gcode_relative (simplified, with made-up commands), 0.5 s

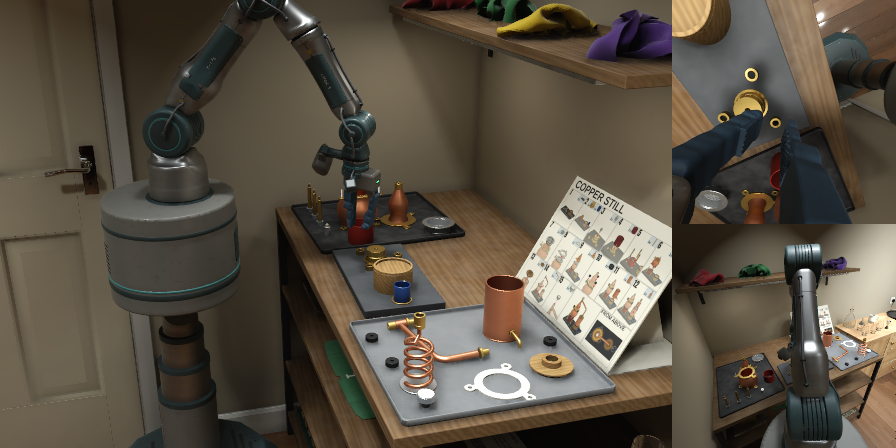R 448 -172 124, -2 11 -99, -74 66 9, 28. Base. Camera -51 -1941 825, 23 90 -36, 97 -25 -2

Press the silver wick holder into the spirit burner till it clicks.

G91 G1 X-7.8 Y120.4 Z-5.8 A2.6 B5.0 C-20.3 S27.9
